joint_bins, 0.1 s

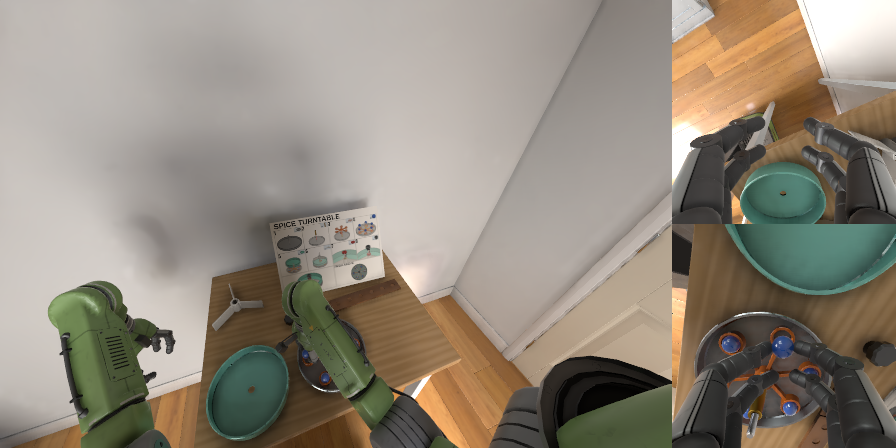R joints -29 -17 62 67 120 147 120, 424 -6 61, 0 -1 -100, 87 50 0, 22, tips 18 -19 147, 18 18 147, -18 14 146, -18 -15 146. L joints 28 -15 82 46 119 149 -109, 450 397 119, 0 0 -100, 94 -34 0, 42, tips 19 29 146, 18 -29 146, -18 -29 146, -18 29 146. Torso joints 747. Base. Camera 117 -16 757, 77 -16 -61, -20 -98 0

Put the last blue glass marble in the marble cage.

129 129 124 130 131 125 130 14 128 128 128 128 127 127 128 128 128 128 128 128 128 128 128 128 128 128 128 86 128 128 128 128 128 128 128 128 128 128 128 128 128 128 128 128
